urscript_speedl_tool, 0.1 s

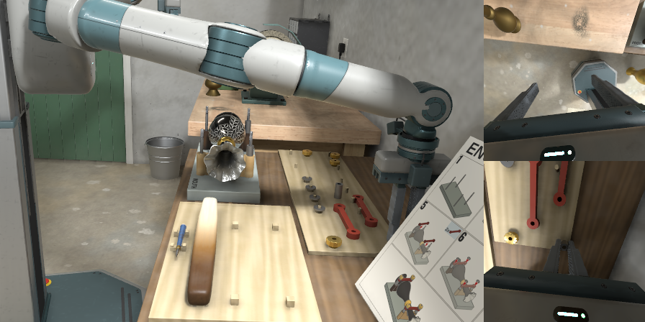R 323 404 768, 0 100 0, 100 0 2, 17. L -240 159 1627, 0 100 0, 27 0 -96, 128. Base. Camera 1237, 2 33 94, 100 -5 0

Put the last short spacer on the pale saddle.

speedl(in_tool([0.039, -0.045, -0.114, 0.00, 0.00, 0.00]), a=5) # right
rq_move(226) # right
speedl(in_tool([0.000, 0.000, 0.000, 0.00, 0.00, 0.00]), a=5) # left
rq_move(0) # left
set_base([0.000, 0.000, 0.00])
